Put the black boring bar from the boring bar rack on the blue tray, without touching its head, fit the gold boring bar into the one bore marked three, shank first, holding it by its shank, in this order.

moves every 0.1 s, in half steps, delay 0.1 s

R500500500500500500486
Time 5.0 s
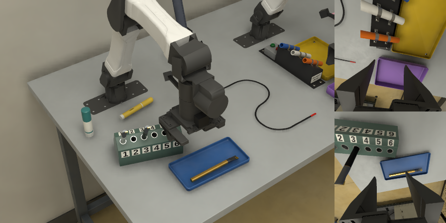C543 R511715459500600502583498556075 L632720542498600500582502557075

R500492494493504496500
R500478484482512493469
R501466477469518487500
R500452473456522480491
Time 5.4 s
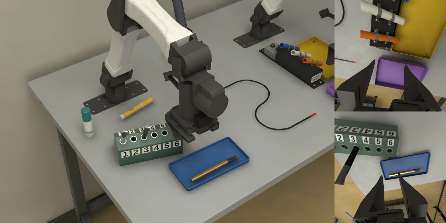C543 R512715459502600500583499555035 L632720542498600500582502557075

R487444481446526477500
R473444492440528474500
R451454508440528474500
R428466522439528476500
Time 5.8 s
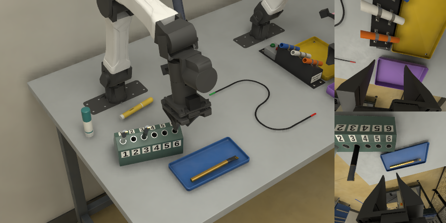C543 R508709460511597478588501547030 L632720542498600500582502557075

R411480532442526479500
R402492539443524480500
R407500533448520484500
R417504523452516485500
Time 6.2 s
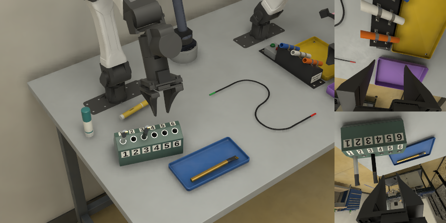C543 R495707469517587454593502537030 L632720542498600500582502557075

R436512503461512490500
R456522483473506492500
R477530475
R493538475494500498500
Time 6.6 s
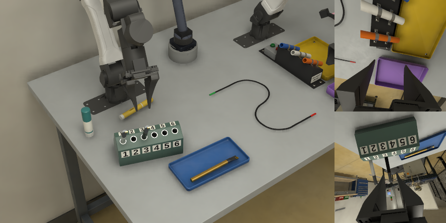C543 R486709471517579441595503531030 L632720542498600500582502557075

R503534481498498499500
R509526487
R508520491501496498500
R505516494
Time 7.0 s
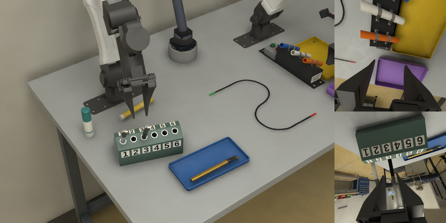C543 R486713469516579441595503530030 L632720542498600500582502557075

hold
R503512497
R501512496503498500500
hold
hold
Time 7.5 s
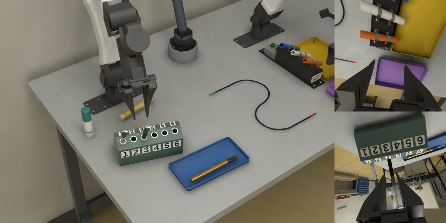C543 R486713468517579441595503531030 L632720542498600500582502557075

R501510498
hold
R502514486497500500500
R503522466492502501500
R507536453490504502500
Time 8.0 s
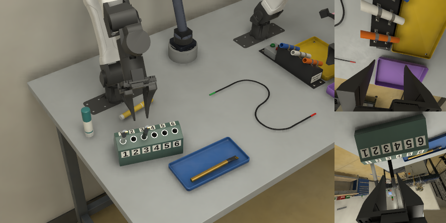C543 R486713468517579441595503531030 L632720542498600500582502557075

R505550449
R504552453495504503500
R500546463496504505492
R498534475496502505500
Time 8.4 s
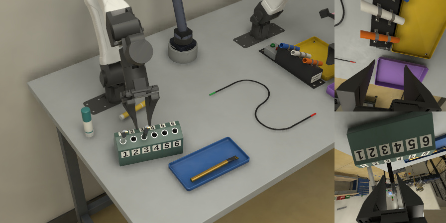C543 R487719463516579441595503530030 L632720542498600500582502557075

R495524485498502506500
R492516493
hold
hold
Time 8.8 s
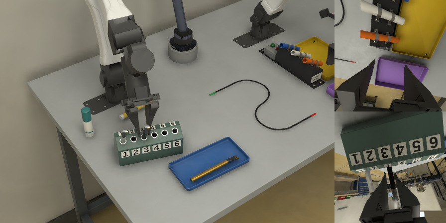C543 R488722461515579440596504529022 L632720542498600500582502557075

R491512498500500503478
hold
hold
hold
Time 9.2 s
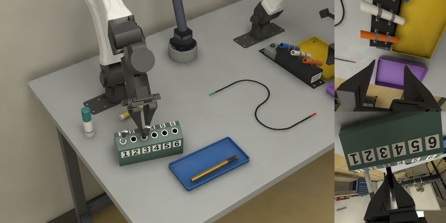C543 R488722461516579441595503530011 L632720542498600500582502557075

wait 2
R491484486496502505500
R493458478493500502500
R498434469
R504412459496498499500
R512396452496494499500
R515398452498490499500
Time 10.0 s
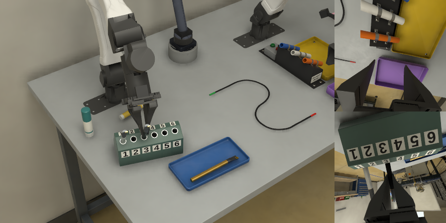C543 R489716459517579440595503530011 L632720542498600500582502557075

R520418465506480502500
R525444477515468505500
R531468492522456506500
R536486505526448507500
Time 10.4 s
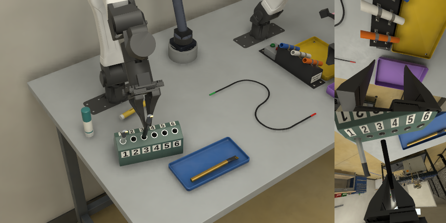C543 R492704452520579442593503536011 L632720542498600500582502557075

R536500513529442509500
R538506517531438511500
R535508517529438512500
R532508518528438514500
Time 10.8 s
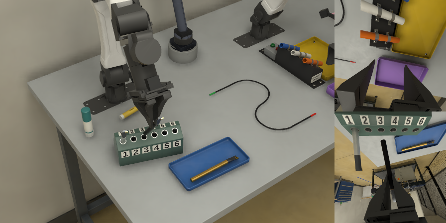C543 R496704452528586458583501556011 L632720542498600500582502557075

R532508518525438517500
R531508516524438518500
R525510514523440520500
R521512513521440521500
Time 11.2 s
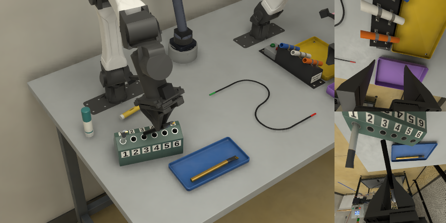C543 R500707453529593475566499575011 L632720542498600500582502557075

R515512513519442524500
R512514513517442526500
R512514510515442529500
R510516506513442530500
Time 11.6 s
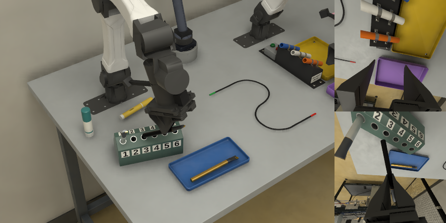C543 R503709454523597490547497588011 L632720542498600500582502557075

R510518504509442532500
R510518504508444533500
R515518505508444533500
R517518504505444534500
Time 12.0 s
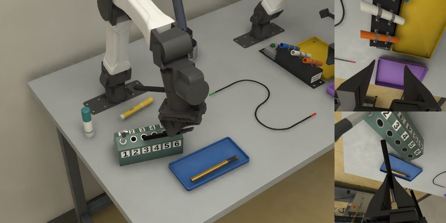C543 R506713455512599500524497597011 L632720542498600500582502557075

R519518503502444534500
R519518506500444534500
R523518504498444536500
R530520502497444534500
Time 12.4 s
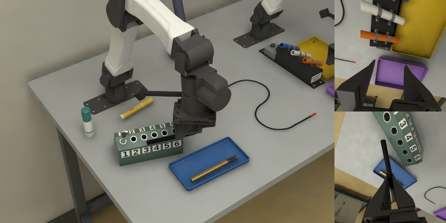C543 R510716457498600505500495600011 L632720542498600500582502557075

R537522497494444534500
R542524497493444536500
R546524495491444535500
R551524494487444534500
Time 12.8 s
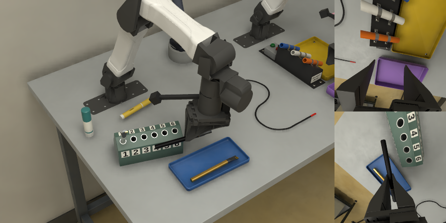C543 R516721459484599502476494597011 L632720542498600500582502557075

R558526492484446531500
R560526492482450527500
R563530488482454521500
R561536487481462515500
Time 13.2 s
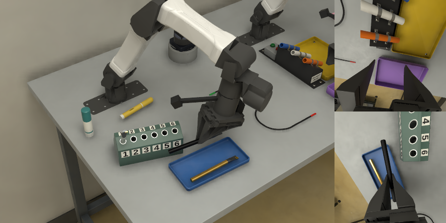C543 R524725461472596494455493589011 L632720542498600500582502557075

R543546490485472511500
R523552491491482508500
R507548492493490508500
R494540495496494510500
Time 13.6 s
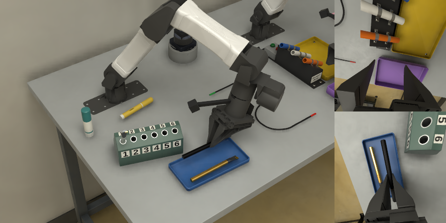C543 R531731462471595486445495583011 L632720542498600500582502557075

R488532495
R490522494
R491514492498496509500
hold
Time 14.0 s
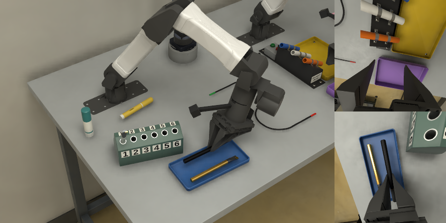C543 R530734462469594487444493583011 L632720542498600500582502557075

hold
R498522485502500504500
R500534479504502501500
R496546480506502502500
R490552484506502502500
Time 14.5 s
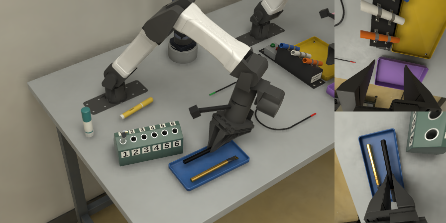C543 R530736461468594488445492583011 L632720542498600500582502557075

R491544489504502501500
R493534496
R492528503
R492524503505500504500
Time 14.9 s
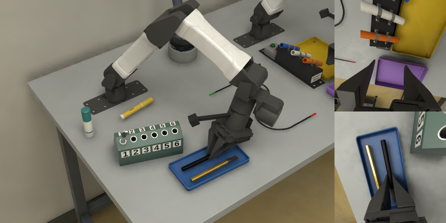C543 R529740460468594489446492584011 L632720542498600500582502557075

hold
hold
R493518502505498504510
R493518502505498504507
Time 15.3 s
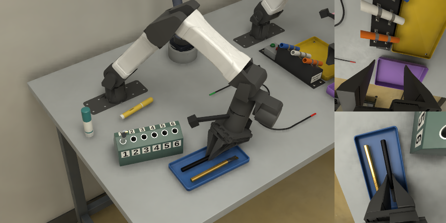C543 R529740460468594489446491584015 L632720542498600500582502557075

hold
hold
R493512502505500504504
R492480503506498502500
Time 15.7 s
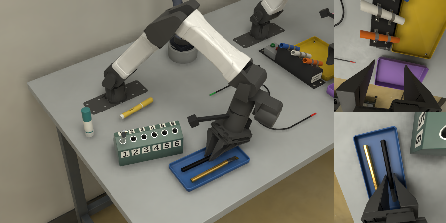C543 R529740460468594489446491584022 L632720542498600500582502557075

R490446499506498502505
R497436482506494505500
R511436460503490505500
R523460446499490504500
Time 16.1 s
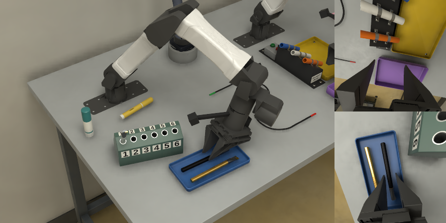C543 R529735458467594490445490583027 L632720542498600500582502557075

R523496446499490504500
R513530458501492508500
R505540470501494508500
R503528479
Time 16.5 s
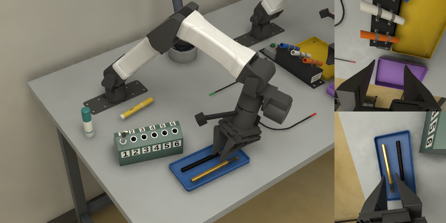C543 R533734453468594488443491581027 L632720542498600500582502557075

R506512478
hold
R506504481494498500500
hold
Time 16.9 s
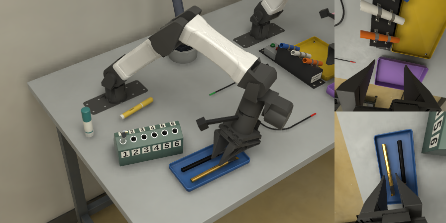C543 R534735452469594488442491581027 L632720542498600500582502557075

hold
R502530491500502500500
R504548495501506498500
R503558497
R500564500503506500489
R496558502504506501500
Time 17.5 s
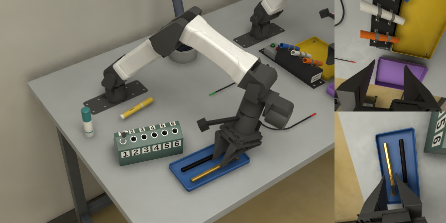C543 R535737451470594487442493581027 L632720542498600500582502557075

R495550503506506502490
R495540503
R492536503
hold
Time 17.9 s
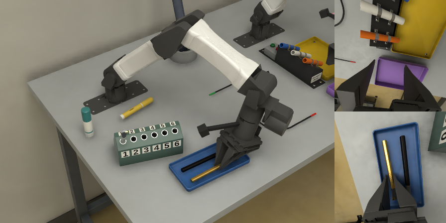C543 R534740451469594488443492582015 L632720542498600500582502557075

R492532503506504502485
hold
R493528505
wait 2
R490484505503506500500
R489444506501510496500
R488422508501518490500
